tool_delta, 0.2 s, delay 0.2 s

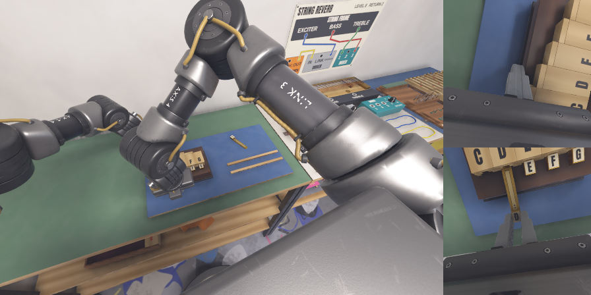R -145 532 275, -9 96 26, 95 0 32, 14. L -206 556 450, 45 88 15, 32 0 -95, 0. Base. Camera 603, 0 76 65, 100 0 0

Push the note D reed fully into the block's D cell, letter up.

R539501511501501500486 L501503501500500500501 B500500500
